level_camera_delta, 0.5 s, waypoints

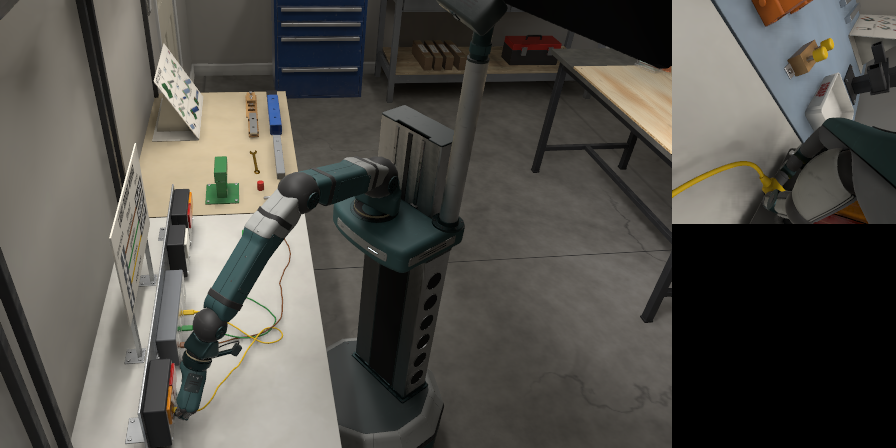R -310 1207 893, -40 89 22, -3 23 -97, 2, tips 15 35 124, 16 58 125, 7 45 62. Base. Camera 1256, 2 59 81, 100 -4 0

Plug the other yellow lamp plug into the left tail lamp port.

R497500500500500500515t500487500i501514500m500499506 B500500500
